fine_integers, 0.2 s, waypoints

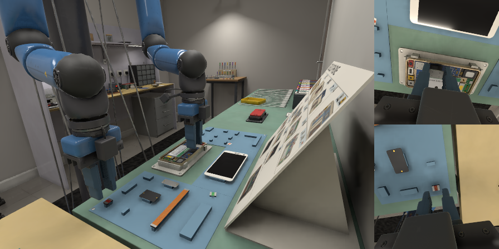R 330 -275 40, 0 0 -100, 0 -100 0, 23. L 395 2 47, 0 0 -100, 0 -100 0, 28. Base. Camera 666 -489 282, -49 82 -30, 86 50 -4
33031,-27459,4034,31412,-38,-2,2297,39486,196,4725,31383,-71,-57,2764,0,0,0

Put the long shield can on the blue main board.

33029,-27471,4023,31415,-38,-4,2298,39618,205,3810,31391,-74,-58,2275,5,-9,0
